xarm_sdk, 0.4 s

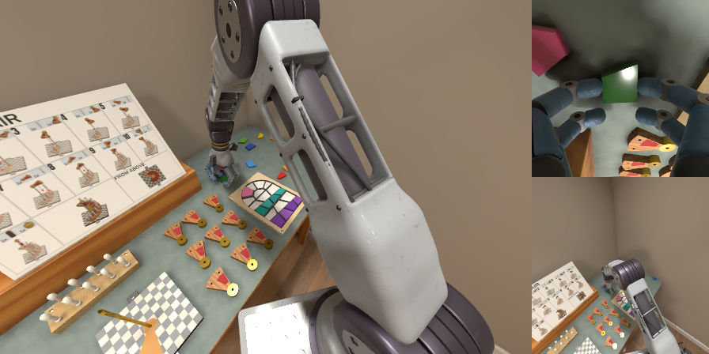R 846 239 807, -14 11 -98, -66 -75 0, 33, tips 18 -25 131, 18 24 131, -18 24 131, -18 -25 131. Base. Head -12 44. Camera 313 173 1322, 70 -15 -70, -21 -98 0
arm.set_servo_cartesian([845.9, 238.5, 807.3, 179.7, 10.2, -41.7])
arm.set_gripper_position(224)
arm.move_thumb(18.4, -24.7, 130.8)
arm.move_index(18.4, 24.5, 130.8)
arm.move_middle(-18.4, 24.2, 130.7)
arm.move_ring(-18.4, -24.7, 131.1)
base.move(0.0, 0.0, 0.0)
head.move(-12.0, 44.1)

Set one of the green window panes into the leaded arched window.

arm.set_servo_cartesian([846.1, 238.4, 807.6, 179.8, 10.2, -41.7])
arm.set_gripper_position(113)
arm.move_thumb(18.4, -21.6, 129.9)
arm.move_index(18.4, 19.4, 129.4)
arm.move_middle(-18.4, 18.3, 129.1)
arm.move_ring(-18.4, -18.4, 129.5)
base.move(-0.1, 0.1, 0.0)
head.move(-11.9, 44.1)
